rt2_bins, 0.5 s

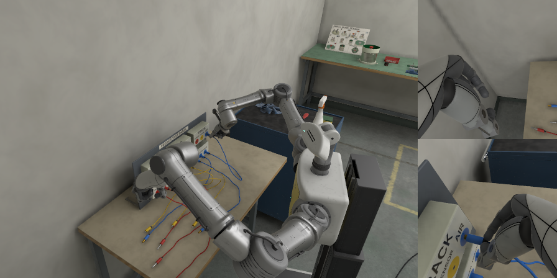R 591 -459 196, 65 6 -76, -32 -88 -34, 0, tips 18 40 123, 19 61 125, 7 47 80, -11 43 71. L 602 349 462, 5 -17 -98, -96 -29 0, 10, tips 17 -32 122, 18 -70 124, 7 -47 80, -11 -43 71. Base. Camera 245 1027 1171, 20 -81 -54, -97 -24 1

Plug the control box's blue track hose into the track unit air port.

0 127 128 128 128 128 128 255 130 149 118 132 111 116 128 128 124 128 128 125 128 128 128 128 128 128 230 128 128 128 128 128 128 128 128 128 128 128 128 128 128 128
